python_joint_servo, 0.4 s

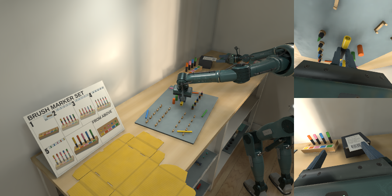R joints 78 -10 -112 43 -54 -14 -28, 661 209 109, 67 72 -18, 74 -68 0, 110. L joints 96 104 -114 51 126 -76 -95, 226 729 53, 34 -24 -91, 58 82 0, 16. Torso joints 354. Base. Camera -836 1265 795, 82 -23 -53, -27 -96 0
right.servo_j([1.361, -0.176, -1.957, 0.752, -0.935, -0.236, -0.491])
right.gripper.move(0.110)
left.servo_j([1.673, 1.807, -1.984, 0.899, 2.198, -1.322, -1.657])
left.gripper.move(0.016)
torso.move(0.354)
base.move(0.000, 0.000, 0.000)

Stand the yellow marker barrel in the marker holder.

right.servo_j([1.361, -0.176, -1.957, 0.753, -0.934, -0.236, -0.491])
left.servo_j([1.659, 1.824, -1.906, 0.918, 2.150, -1.362, -1.626])
left.gripper.move(0.000)
